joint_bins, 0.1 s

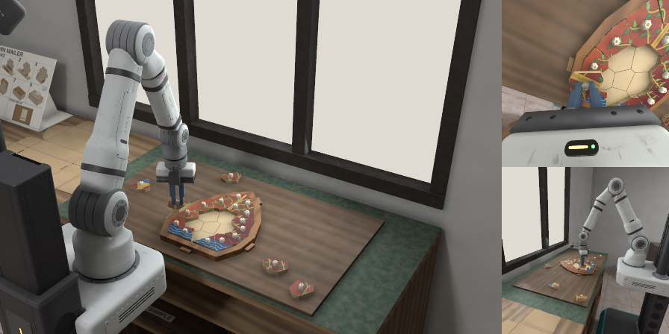R joints -11 26 131 0 24 -19, 441 76 840, -1 0 -100, 49 -87 -1, 13. Torso joints 476. Base. Camera -787 -958 1849, 74 46 -49, 53 -85 0

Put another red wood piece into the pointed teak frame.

135 130 123 128 130 86 15 128 128 128 128
